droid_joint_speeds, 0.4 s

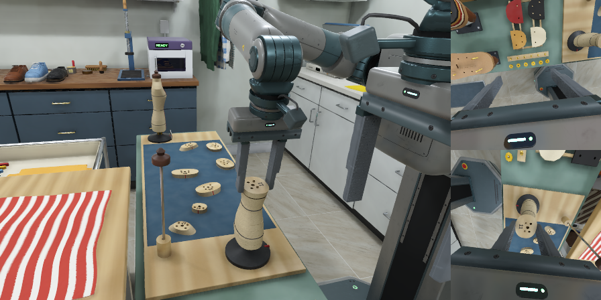R joints 108 2 -102 94 107 -88 0, 526 63 194, 0 -18 -98, 100 -3 0, 53. L joints 109 64 -84 120 -71 105 -121, 474 353 298, 0 0 -100, 0 -100 0, 128. Torso joints 671. Base. Camera 741 579 509, -25 -88 -40, -96 26 3

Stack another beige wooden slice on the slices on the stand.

[-0.01, 0.00, 0.00, 0.00, -0.01, 0.01, 0.00, 0.63, 0.00, 0.00, 0.00, 0.00, 0.00, 0.00, 0.00, 0.00, 0.000, 0.000, 0.000, 0.000]
